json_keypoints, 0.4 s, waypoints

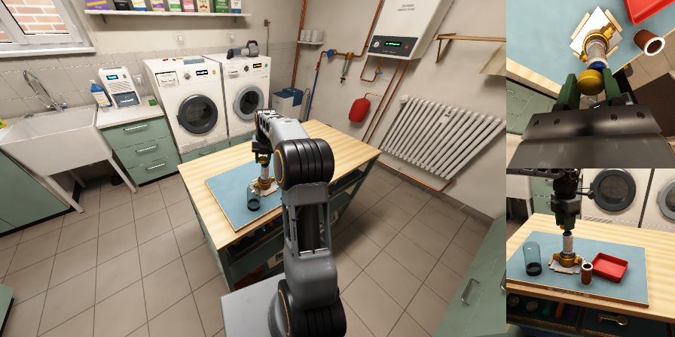R 567 -85 200, 0 1 -100, -39 -92 -1, 39. Camera 20 139 656, 72 -23 -66, -31 -95 0
{"arm": {"points": [566.6, -86.2, 320.2, 578.4, -57.9, 200.5, 555.7, -112.0, 199.9]}}

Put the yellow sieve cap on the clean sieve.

{"arm": {"points": [563.2, -96.4, 318.1, 573.9, -73.4, 198.2, 552.9, -118.9, 198.1]}}
